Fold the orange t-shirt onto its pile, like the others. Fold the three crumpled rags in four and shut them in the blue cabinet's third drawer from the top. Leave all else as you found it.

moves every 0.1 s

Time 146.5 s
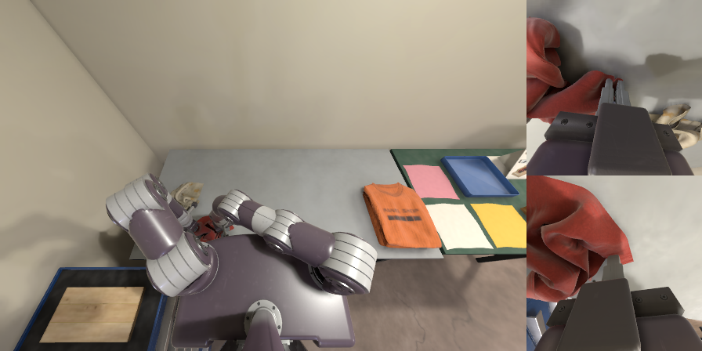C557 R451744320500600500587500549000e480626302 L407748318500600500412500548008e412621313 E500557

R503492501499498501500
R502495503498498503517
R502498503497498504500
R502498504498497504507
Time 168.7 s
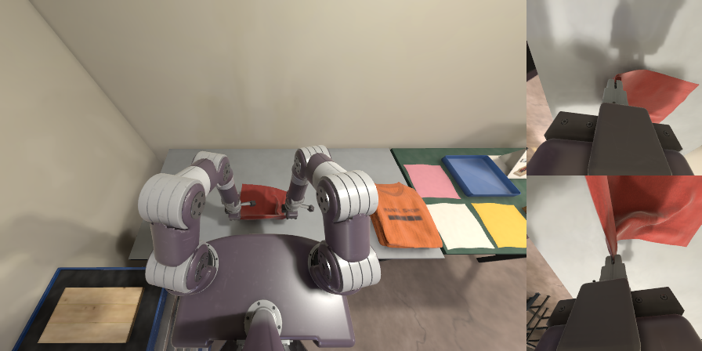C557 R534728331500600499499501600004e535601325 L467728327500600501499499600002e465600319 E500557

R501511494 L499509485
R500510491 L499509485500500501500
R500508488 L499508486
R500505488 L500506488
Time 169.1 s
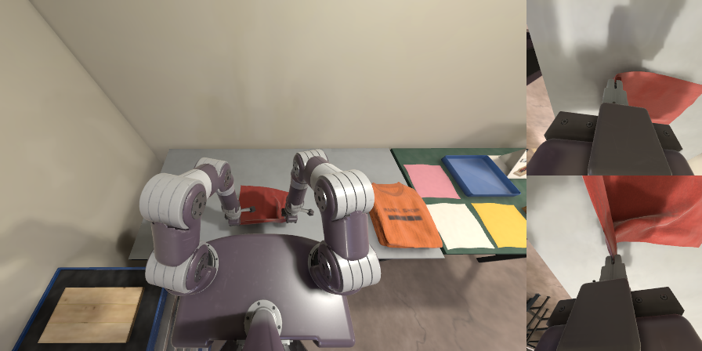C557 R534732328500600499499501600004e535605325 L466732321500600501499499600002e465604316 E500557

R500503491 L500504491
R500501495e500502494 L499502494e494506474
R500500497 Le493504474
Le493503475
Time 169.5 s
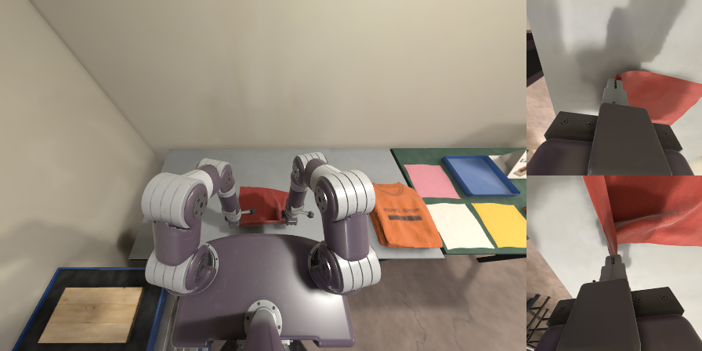C557 R534733326500600500499500600004e535606323 L466733320499600500499500600002e466605316 E500557

Le493503474
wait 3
L500499499
Le502500508
hold
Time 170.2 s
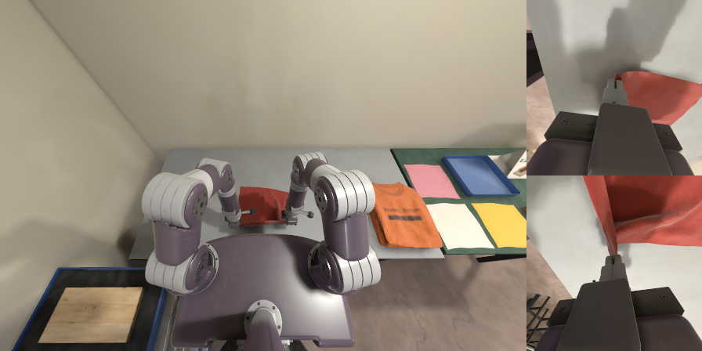C557 R534733326500600500499500600004e535606323 L466733320499600501499499600002e466605317 E500557

L500500499
hold
hold
hold
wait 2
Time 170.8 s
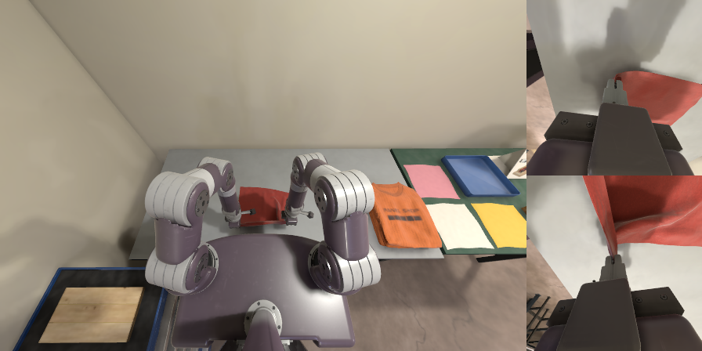C557 R534734326500600500499500600004e535607323 L466733320499600500499500600002e466606318 E500557

L499500499
hold
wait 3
R500496501 L500495502
R500493503 L500491506
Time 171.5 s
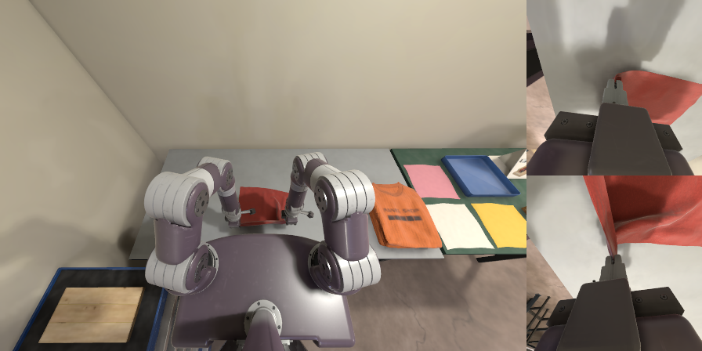C557 R534733327500600500499500600004e535606323 L466732321500600501499499600002e466605318 E500557

R501490505 L500487512
R501488507 L500484516
R501488509 L500484519
R501490509 L500486520
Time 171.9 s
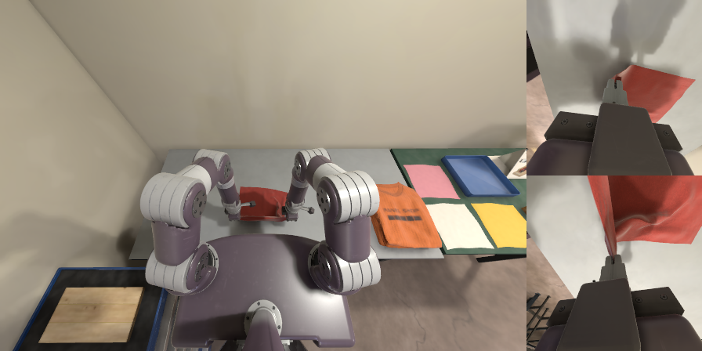C557 R535728330500600500499500600004e536602323 L466726328500600501499499600002e465600320 E500557

R500493510 L500489521
R500496511500501500500 L500491522
R500498513 L500494523500501500500
R500499513500502500500 L500495524500502501500
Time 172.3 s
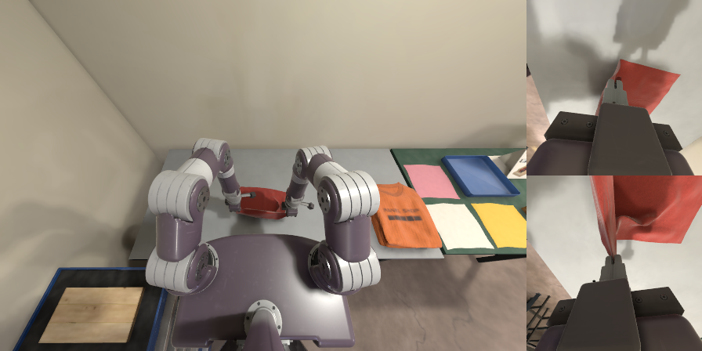C557 R534727335500600500500500600004e536601324 L467723338500600500500500600002e465596327 E500557

R500499514 L500496524500503501500
R501500514500502500500 L500497524
R501501513500502500500e501503511 L500500522500501501500
R500502511 L500502519501501500500
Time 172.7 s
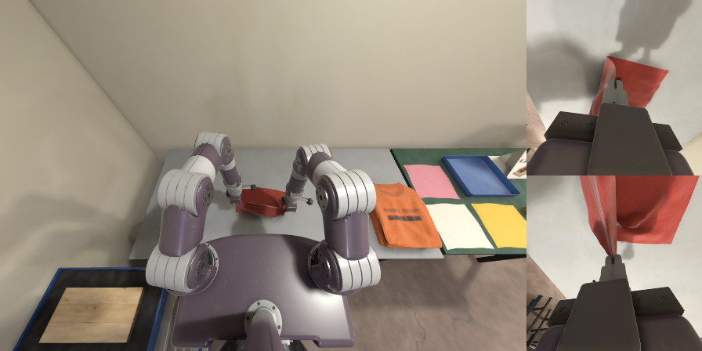C557 R534727341500600499503501600004e537602327 L467723348500600500503500600002e465597333 E500557

R500505510500501500500 L500505518501502500500
R501508511501502500500 L500509519
R501511513 L500513521500502500500
R501513513500501499500 L500516521
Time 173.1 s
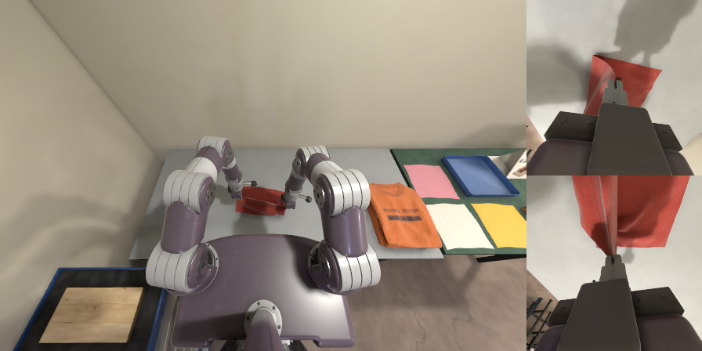C557 R534731347500600500505500600004e537606329 L467728356500600500505500600002e464602335 E500557

R500514513500501499500 L500516521
R500513513500502500500 L500515521501501501500e500519514
R500511513 L500514521501502501500e501516521
R501511513500502500500 L500515519501502500500
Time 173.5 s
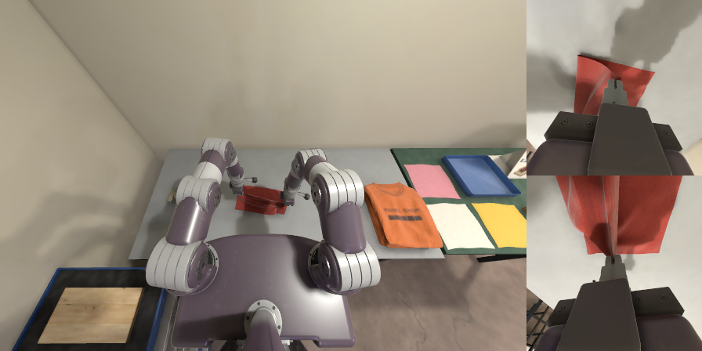C557 R534735352499600500507500600004e537612331 L467733364499600500507501600002e464609341 E500557

R501511514 L499516519501502500500
R500511514500502499500 L499515520501502500500
R500510514 L499513521501502500500
R501509515501502500500 L500512520501502500500
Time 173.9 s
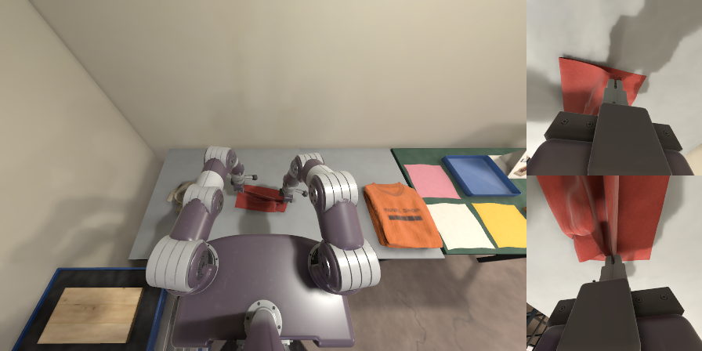C557 R534740360500600500510500600004e538618332 L467741374500600500510500600002e463620341 E500557

R501508514 L500510518501502500500
R501506511500501500500 L500507515
R501503507 L500504510
R501501502
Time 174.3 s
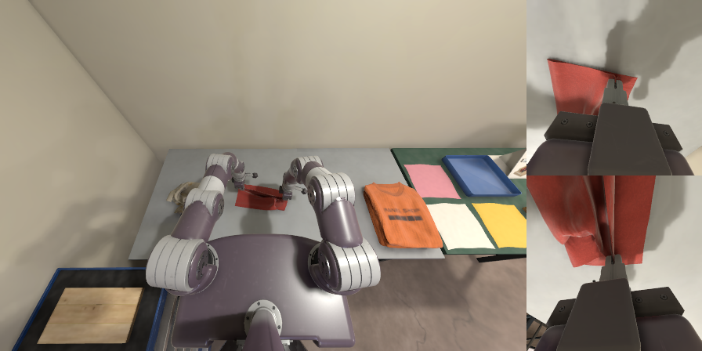C558 R534742364499600500511500599004e538623333 L467744379500600500511500599002e463628339 E500557

L500499501
hold
R501500498500500499500
hold
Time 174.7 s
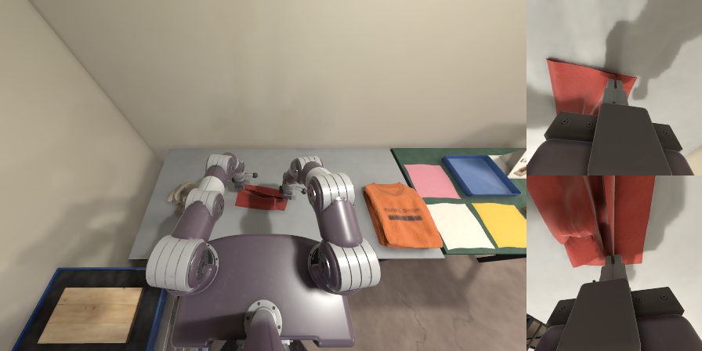C557 R534742365499600500512500599004e538623333 L467744379500600500511500599002e463629339 E500557

hold
hold
R500498498500501500500 L500494501500501500500
R500496499 L500490503500502500500
R500494500500502499500 L500488505
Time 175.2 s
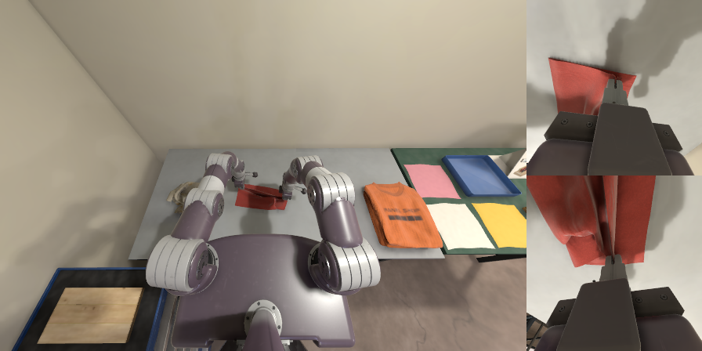C557 R534742365499600500512500599004e538622333 L467742380500600500512500599002e463627340 E500557

R499493500500502499500 L500488506500502501500
R499495501500502500500 L499492507500502501500
R500499501500502500500 L500496508501502500500
R500502501 L500503508501502500500
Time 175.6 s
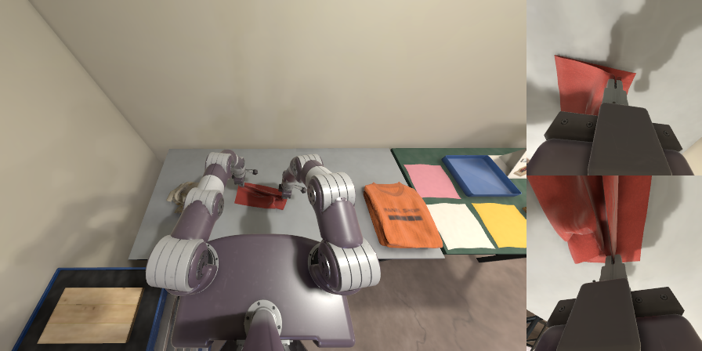C557 R533740366500600500515500599004e538621333 L467739383500600500515500599002e463627340 E500557

R500504501500501500500 L500507509500502500500
R500505500500501500500 L499509507
R501505499 L499508504501501500500
R501503499 L500504501
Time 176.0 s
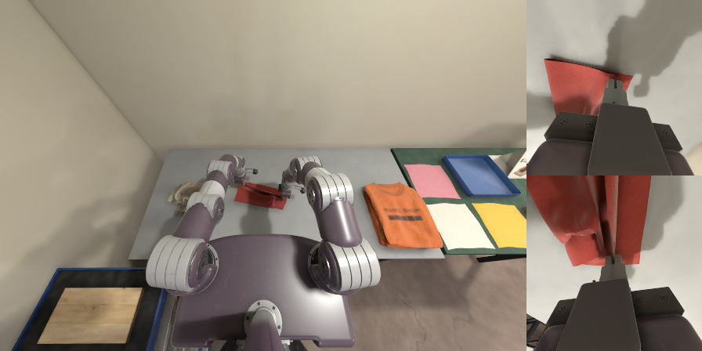C558 R533742366499600500516500599004e538624333 L467743386500600500516500599002e462635337 E500557

hold
L500499500
hold
hold
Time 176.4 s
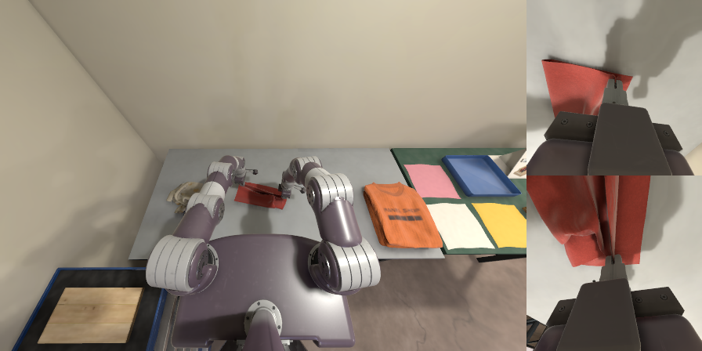C557 R533742367499600500517500599004e538624333 L467744386500600500517500599002e462637337 E500557

hold
R502501500499500499509 L500498502502500500510
R502501504499500499523 L500497505504500500518
R502500506 L501497506505500499500
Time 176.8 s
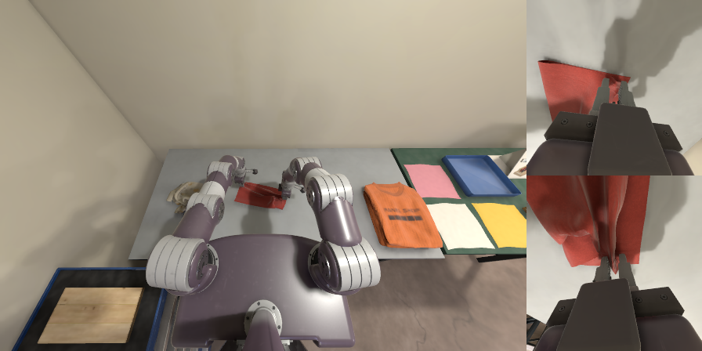C557 R533743368500600499516501599027e538625334 L467744387500600503517497599020e462636337 E500557

R502499507501500500513 L502497506505500499510
R501499506 L502497506505500499500
R501499507 L502497506505500499500
R502497510 L501496505
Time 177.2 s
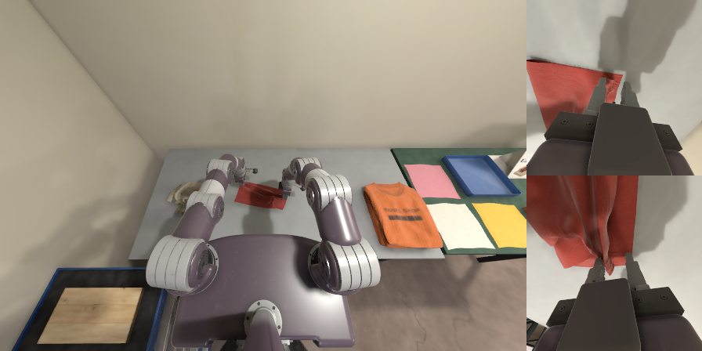C558 R534743371500600500517500599040e538626334 L468743390501600510516490598030e462634338 E500557

R502494511 L501494503
R501488508 L500488501
R500483502 L500482499
R500476499 L500475499
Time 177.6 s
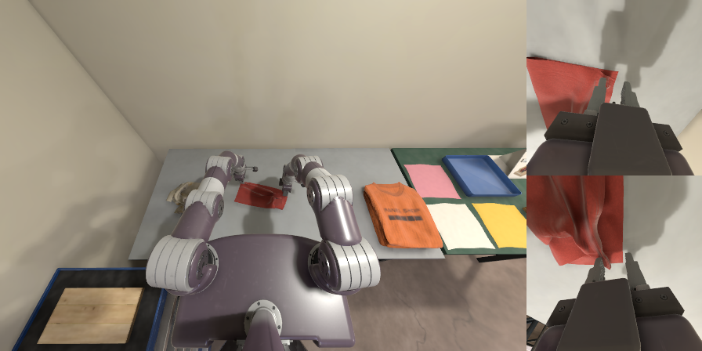C558 R534738374500600500516500599040e539624335 L468739391502599511516489598030e462629339 E500557

R500472498 L500472498
R500474499 L500474498
R500481499 L500480498
R500489499 L500489499
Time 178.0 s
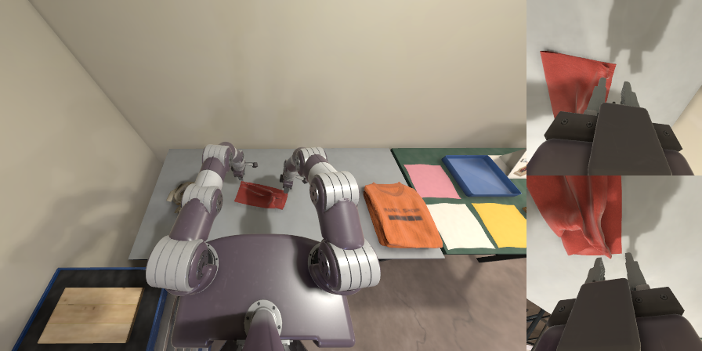C557 R534728374500600501516500599040e539614335 L468729391502599511516489598030e462617341 E500557

hold
L500499499
hold
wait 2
R499499499
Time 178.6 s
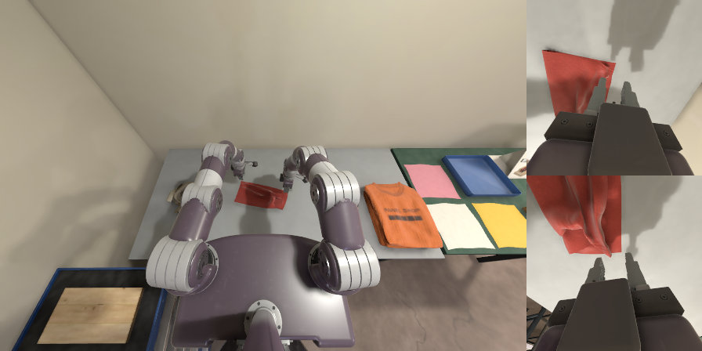C558 R534728374500600500516500599040e539613335 L468728391502599510516490598030e462616341 E500557

R499498499
hold
hold
hold
L500498499
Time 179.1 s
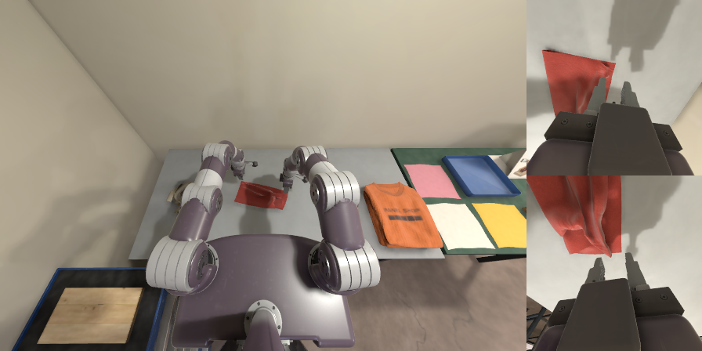C558 R534727374500600500516500599040e539613335 L468728391502599510516490598030e462616341 E500557

hold
Re500502500 Le500501500
R500498499e500502500 Le501501500
Re500502499 Le501500501
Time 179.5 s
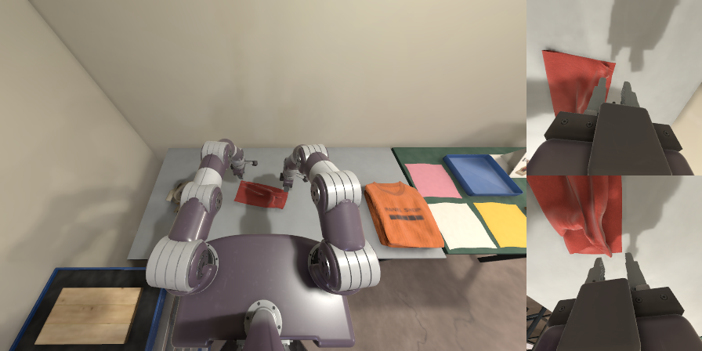C558 R534725374500600500516500599040e539610335 L468725391501599510516490598030e462613341 E500557

Re500502499 Le500500500
Re500503499 L500498498e500501499
Re500503499 Le500501499
Re500504498 Le500503499
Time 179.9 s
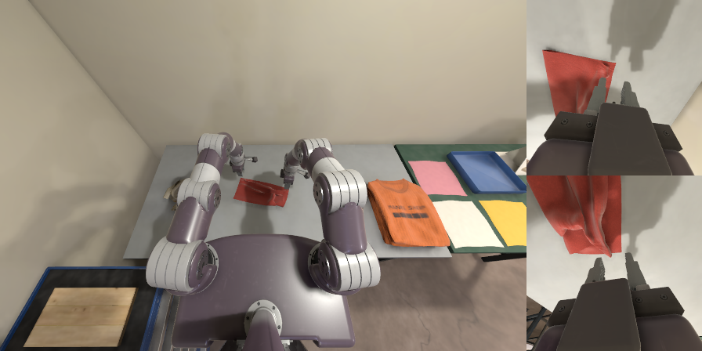C558 R534716374500600500516500599040e539602334 L468716391502599511516489598030e462604341 E500557

Re500504498 Le500503499
Re500504499 L500499499e500504499
R500500499e500505499 Le500504498
Re500505498 Le500504498
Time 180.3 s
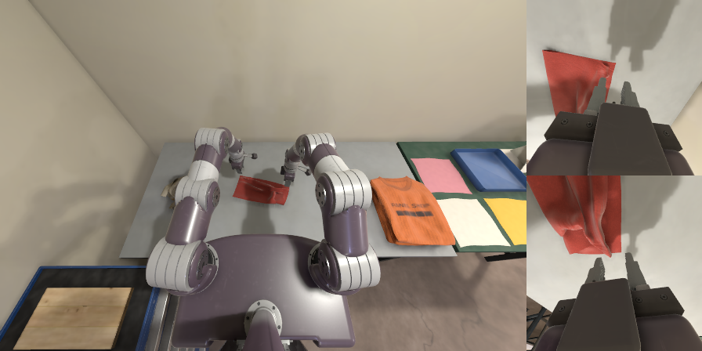C558 R534710374500600500516500599040e539597333 L468711391502599511516489598030e462599341 E500557

Re500505498 Le500504498
Re500505498 L500499499e500504497
R500500499e500505498 Le500505498
L500500499
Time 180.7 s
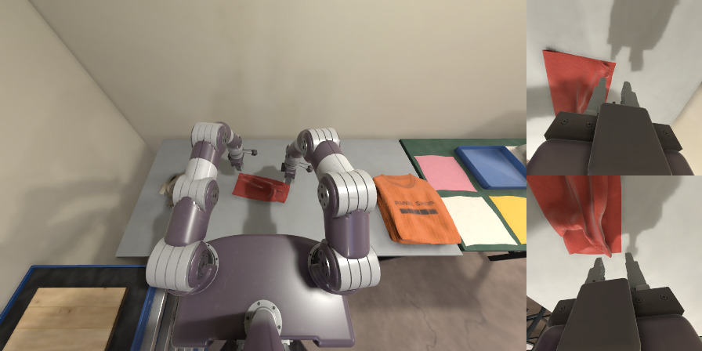C558 R534703374500600500516500599040e539591332 L468703392502599511516489598030e462593340 E500557

hold
hold
hold
hold
R499500498 L500500498500504500500
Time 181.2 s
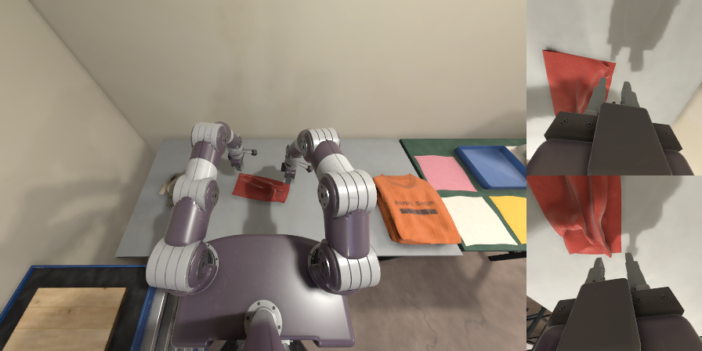C558 R534703374500600500516500599040e539591332 L468704392502599510516490598030e462593340 E500557

R498500496500501500496 L499500496501507500500
R497501494 L498501495501511500500
R497501493500500500496 L498501495500514500500
R496501492 L499502494500516500500
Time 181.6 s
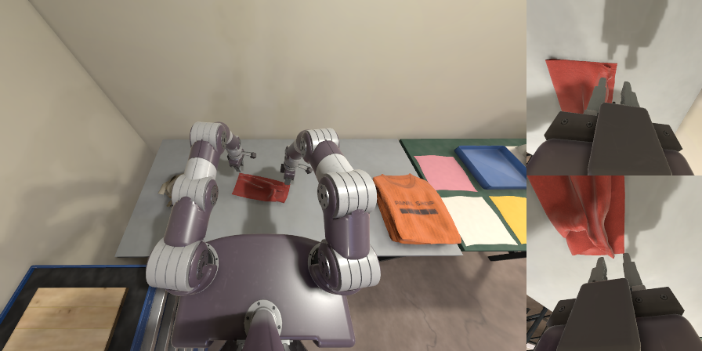C558 R533704372500600500517500599032e538591331 L468705390503599510531489594030e461593340 E500557

R496501492 L498502494500517500500
R496502492500501500500 L498503494500517500500
R496502492500501500494 L498503493500517500500
R496502492 L499503493500517500500
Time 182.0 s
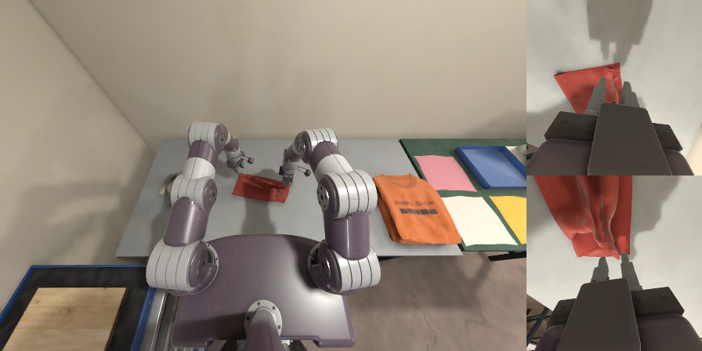C558 R531705370500600500518500598026e537590330 L467706388506599509554489584030e460593340 E500557

R496501492500500500497 L499502493500518500500
R496501492 L498502493500518500500
R496501492500501500497 L498502493500517500500
R497502492 L498503493500517500500
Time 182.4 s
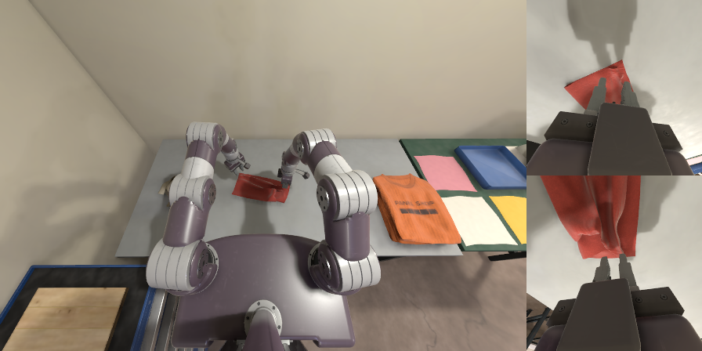C557 R530706367500600500518500598020e536590330 L466707385508599507573489567030e459593340 E500557

R497502492500500500497 L498503493500517500497
R496502492500500500500 L498502493501517500500
R496502492500500500497 L499502494501517500500
R496501492 L499502494500517500500
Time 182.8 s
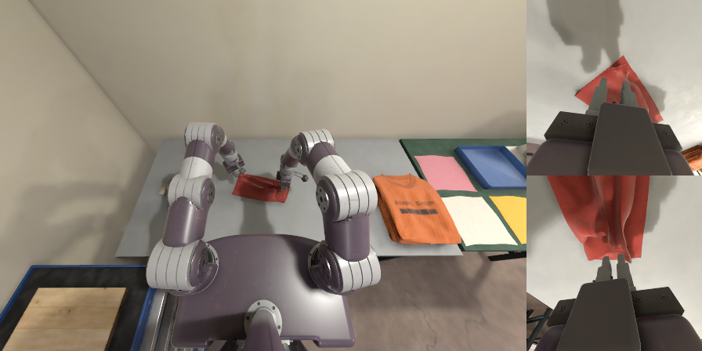C557 R528707364500600500519500598014e535590329 L466709383510599506588488547027e458593340 E500557

R496501492500501500497 L498503493500517500500
R496502492 L498502493500517500500
R496502492 L498502493500517500500
R496501492 L498502493500517501500
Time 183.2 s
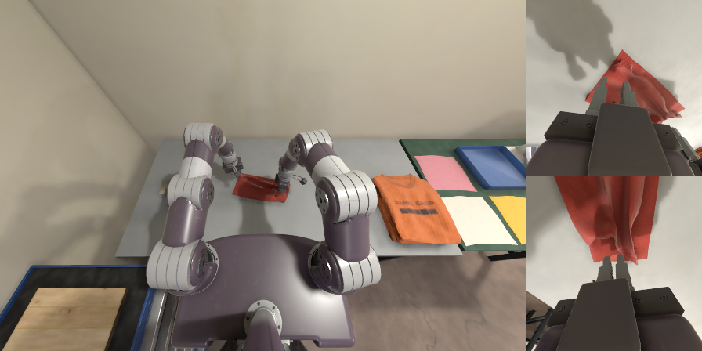C557 R526708361500600500520500598011e533590328 L465710380512599503597488523027e457594340 E500557

R496501492500500500496 L498503493500517501500
R496502492 L498503493500517500500
R497502492500501500495 L498502494500517500500
R497502492 L498502494500517500500
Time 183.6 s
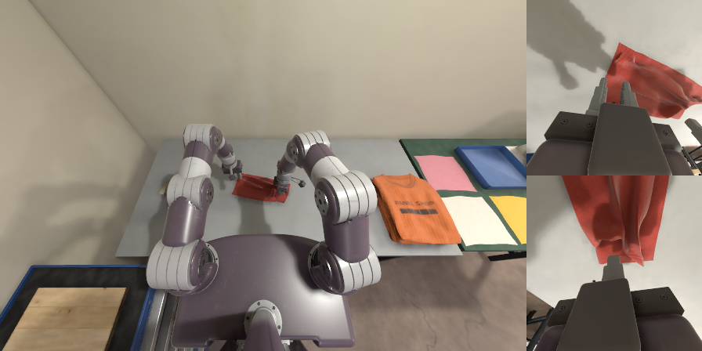C557 R525709358500600500520500598000e532590327 L464711378512599500599488498027e456595340 E500557

R497501493 L499502494500516500500
R497501494 L499502494500512500500
R498500495 L499501495500509500500
hold
